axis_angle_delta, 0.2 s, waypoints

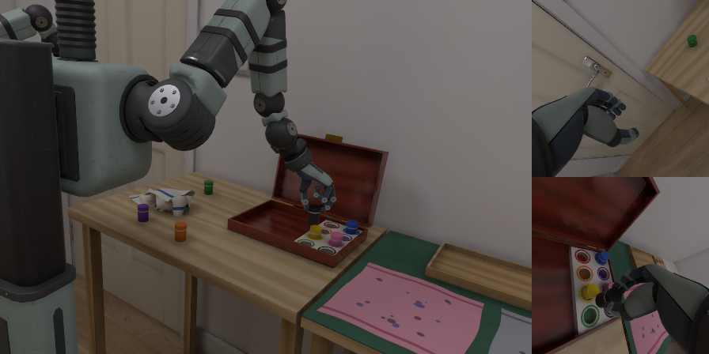R 384 -379 112, 1 -1 -100, 51 -86 1, 22, tips 13 21 104, 20 56 105, 5 55 105, -8 36 47. L 439 383 260, 0 0 -100, -98 20 0, 36, tips 13 -15 104, 18 -64 105, 4 -64 105, -10 -64 102. Base. Camera -525 -651 470, 87 39 -30, 43 -90 8

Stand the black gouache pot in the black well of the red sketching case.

right position: -2.7 -4.5 -2.1; rotation: 0.00 0.01 -1.00 9.0; gripper: 0.7; thumb: 0.1 1.4 -0.3; index: -0.1 -0.6 -0.2; middle: 0.0 -0.6 -0.2; ring: 0.0 0.0 0.0
left position: 0.0 0.0 0.0; rotation: 0.42 0.04 0.91 0.9; gripper: 3.8; thumb: 0.0 0.1 0.0; index: 0.0 -0.1 0.0; middle: 0.0 -0.1 -0.1
base: 0.0 0.0 0.0
